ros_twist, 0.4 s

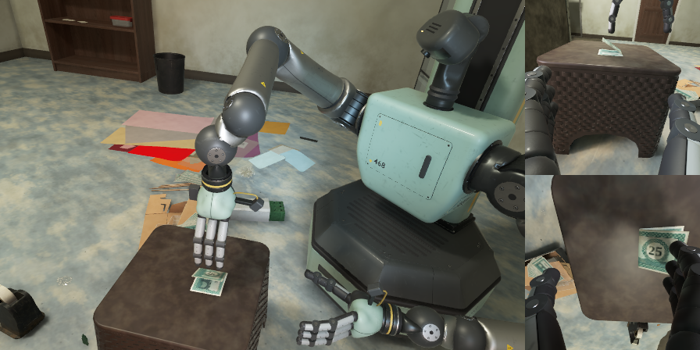R 583 -117 341, -6 -5 -100, 69 72 -8, 124, tips 0 -72 145, 23 70 147, 0 69 147, -23 69 147. L 475 83 267, 69 -72 -1, -72 -69 0, 126, tips 0 76 145, 23 -74 147, 0 -74 147, -23 -74 147. Camera 857 370 841, -53 -68 -51, -81 57 8

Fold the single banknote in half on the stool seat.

right_twist: {linear: {x: 0.009, y: 0.010, z: -0.007}, angular: {x: 0.02, y: -0.01, z: 0.00}}
right_gripper: {position: 0.095}
right_thumb: {thumb_x: 0.000, thumb_y: 0.026, thumb_z: 0.001}
right_index: {index_x: 0.000, index_y: -0.035, index_z: 0.001}
right_middle: {middle_x: 0.000, middle_y: -0.035, middle_z: 0.001}
right_ring: {ring_x: 0.000, ring_y: -0.033, ring_z: 0.001}
left_twist: {linear: {x: 0.000, y: 0.000, z: 0.000}, angular: {x: 0.00, y: 0.00, z: 0.00}}
left_gripper: {position: 0.126}
left_thumb: {thumb_x: 0.000, thumb_y: 0.000, thumb_z: 0.000}
left_index: {index_x: 0.000, index_y: 0.000, index_z: 0.000}
left_middle: {middle_x: 0.000, middle_y: 0.000, middle_z: 0.000}
left_ring: {ring_x: 0.000, ring_y: 0.000, ring_z: 0.000}
